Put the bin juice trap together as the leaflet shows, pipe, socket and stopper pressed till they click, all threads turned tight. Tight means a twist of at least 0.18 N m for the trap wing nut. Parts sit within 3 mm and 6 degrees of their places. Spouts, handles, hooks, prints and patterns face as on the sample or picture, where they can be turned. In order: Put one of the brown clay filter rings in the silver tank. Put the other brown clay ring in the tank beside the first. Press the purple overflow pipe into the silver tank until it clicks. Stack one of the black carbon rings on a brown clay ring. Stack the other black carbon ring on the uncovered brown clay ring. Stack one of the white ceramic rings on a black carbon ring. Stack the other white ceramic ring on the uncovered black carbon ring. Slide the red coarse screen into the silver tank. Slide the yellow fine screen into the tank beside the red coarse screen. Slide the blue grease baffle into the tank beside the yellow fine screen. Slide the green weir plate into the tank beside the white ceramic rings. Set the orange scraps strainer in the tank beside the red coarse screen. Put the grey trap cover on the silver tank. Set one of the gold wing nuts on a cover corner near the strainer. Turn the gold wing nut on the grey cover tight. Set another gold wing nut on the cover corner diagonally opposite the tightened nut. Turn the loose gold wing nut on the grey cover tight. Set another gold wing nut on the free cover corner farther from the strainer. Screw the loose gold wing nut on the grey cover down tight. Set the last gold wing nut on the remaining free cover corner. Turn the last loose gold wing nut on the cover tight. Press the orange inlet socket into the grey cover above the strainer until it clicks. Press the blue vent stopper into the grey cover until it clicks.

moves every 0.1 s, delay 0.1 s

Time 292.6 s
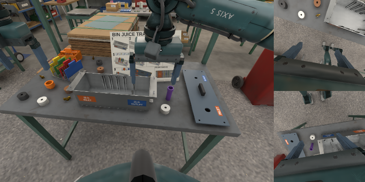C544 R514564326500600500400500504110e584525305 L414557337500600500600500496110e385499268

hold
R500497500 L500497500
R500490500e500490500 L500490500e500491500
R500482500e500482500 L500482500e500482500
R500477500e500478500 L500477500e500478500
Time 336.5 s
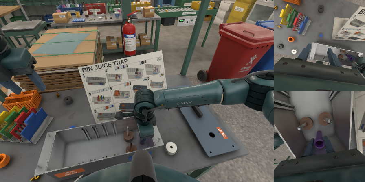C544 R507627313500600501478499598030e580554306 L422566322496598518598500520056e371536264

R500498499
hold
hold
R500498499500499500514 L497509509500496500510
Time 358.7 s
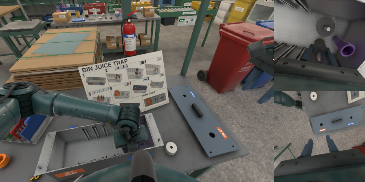C544 R586568314501600500478500597044e631533258 L497632303501600501598499519046e422564308

L500500500
L500497500
L500485500
L500470501
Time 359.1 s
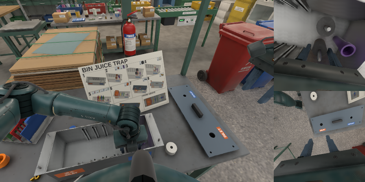C544 R586568314501600500478500597044e631533258 L497631303501600501598499519056e422564308

L501457500
L498451500500499500510
L483461500500497500500
L467476499500494500500
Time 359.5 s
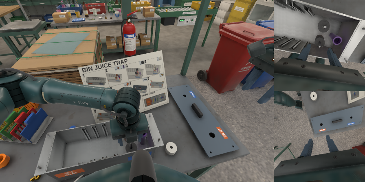C544 R586568314501600500478500597044e631533258 L495612303501600501598499520061e420555310

L455489498499492500500
L448497499499491500500
L445500498500490501500
L446501498500490501500
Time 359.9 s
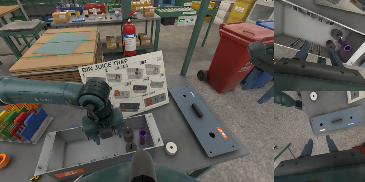C544 R586568314501600500478500597044e631533258 L475608302501600501595499532066e402551302

L446501498500490501500
L445500498500490500500
L446500496500490500500
L446500494500490501500
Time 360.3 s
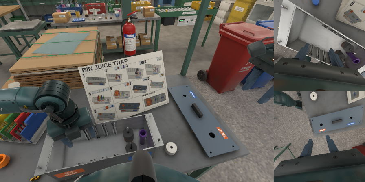C544 R586568314501600500478500597044e631533258 L452608302501600501589498546066e381548282

L447500490500490501500
L448500484500490501500
L450500479500490500500
L452500475500490500500
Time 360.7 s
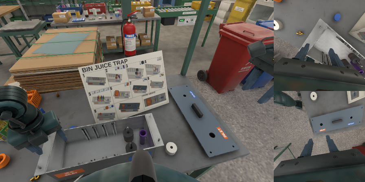C544 R586568314501600500478500597044e631533258 L429608297501600501581499559066e368543256

L454500471499490501500
L454500469499490501500e505487434
L454499469500490500500e512487434
L456500470500490500500e516488441
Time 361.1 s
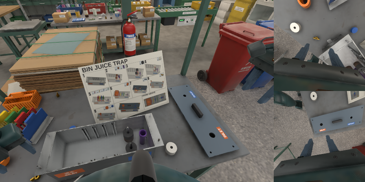C544 R586568314501600500478500597044e631533258 L408608285501600501571499571066e367536226

L455502469500490501500e520489448
L456505470500490501500e520489456
L462517474500492500500e515492472
L469530479499494500500e507498487
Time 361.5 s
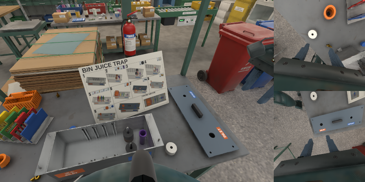C544 R586568314501600500478500597044e631533258 L391610274501600501561499579066e375532203

L481533487499496501500e500502500
L492528495500498501500
L499516499
hold
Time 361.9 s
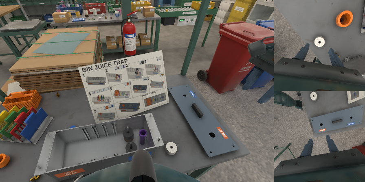C544 R586567314501600500478500597044e631533258 L382623268501600501556499583066e376531201

hold
hold
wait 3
L500511500
L500523500
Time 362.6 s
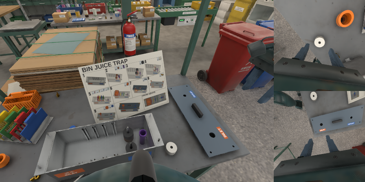C544 R586567314501600500478500597044e631533258 L382624268500600501556499583066e375531202

L500530501
L500531501e491509517
L500525500
L500516500
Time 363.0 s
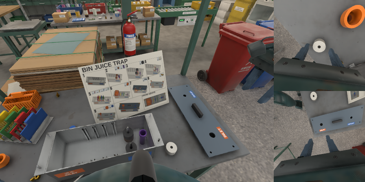C544 R586568314501600500478500597044e631533258 L382636268501600501556499583066e372534208

L500508499
hold
L500500500
L500499500500500500467
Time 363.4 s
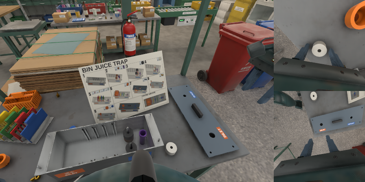C544 R586568314501600500478500597044e631533258 L382640268501600501556499583066e370535211

hold
L500500500
hold
hold
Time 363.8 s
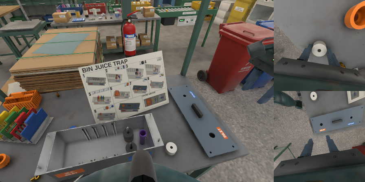C544 R586568314501600500478500597044e631533258 L382640268501600501556499583046e370535211

hold
hold
hold
L502485501500500500490
L505469503500501500500
